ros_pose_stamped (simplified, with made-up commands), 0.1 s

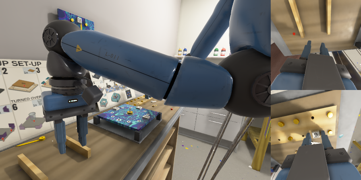R 530 -405 891, 0 0 -100, 0 -100 0, 37. L 398 304 948, 0 0 -100, -32 -95 0, 34. Base. Camera 145 461 1136, 49 -85 -21, -86 -51 5
right_pose: {position: {x: 0.5298, y: -0.4047, z: 0.8906}, orientation: {x: -1.000, y: 0.000, z: -0.001, w: 0.001}}
right_gripper: {position: 0.0371}
left_pose: {position: {x: 0.3983, y: 0.3037, z: 0.9484}, orientation: {x: 0.986, y: -0.164, z: 0.000, w: 0.000}}
left_gripper: {position: 0.0336}
base: {forward: 0.0000, left: 0.0000, turn_left: 0.000}

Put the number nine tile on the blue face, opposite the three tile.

right_pose: {position: {x: 0.5302, y: -0.4048, z: 0.8874}, orientation: {x: -1.000, y: 0.000, z: -0.002, w: 0.001}}
